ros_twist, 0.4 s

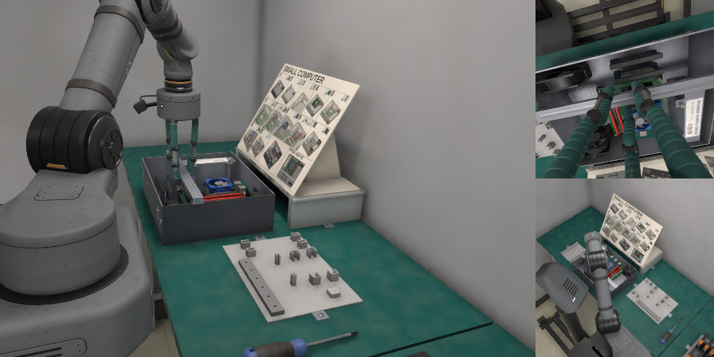R 306 517 113, 0 3 -100, -49 87 2, 35. Base. Camera 103 -518 491, 37 86 -35, 93 -37 5

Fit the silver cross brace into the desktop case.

twist: {linear: {x: 0.000, y: 0.007, z: -0.004}, angular: {x: 0.00, y: 0.00, z: 0.00}}
gripper: {position: 0.025}
cmd_vel: {linear: {x: 0.000, y: 0.000}, angular: {z: 0.000}}
